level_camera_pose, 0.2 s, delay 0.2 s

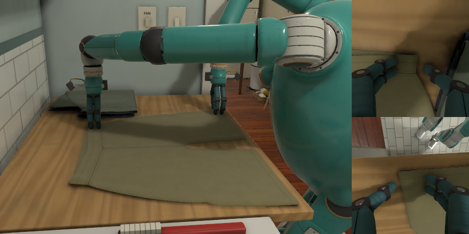R 157 394 1234, 1 100 -6, 14 -6 -99, 53, tips 0 -35 145, 12 35 147, -12 35 147. L -250 394 1071, 1 100 -6, -13 6 99, 53, tips 0 35 145, 12 -35 147, -12 -35 147. Base. Camera 412, 1 33 94, 100 -2 0
R539598559501600494514494401053t500500500i500500500m500500500 L438598518501600494487506599053t500500500i500500500m500500500 B500500500

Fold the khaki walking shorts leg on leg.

R539599558501600493514493401048t500504500i500496500m500496500 L438599517501600494487506599048t500496500i500504499m500504499
